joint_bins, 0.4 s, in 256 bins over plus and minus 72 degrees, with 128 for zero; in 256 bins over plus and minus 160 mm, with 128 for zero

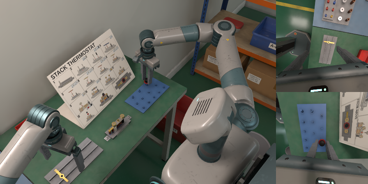R joints 106 49 -104 104 -80 86 -34, 593 -294 48, 0 0 -100, 100 -4 0, 34. L joints 118 61 -91 128 116 -99 5, 425 298 171, 0 0 -100, 90 43 0, 128. Torso joints 554. Base. Camera -79 407 1026, 49 -46 -74, -69 -72 -1

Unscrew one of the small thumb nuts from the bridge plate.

138 124 124 129 136 128 177 67 128 128 128 128 128 128 128 255 129 128 128 128
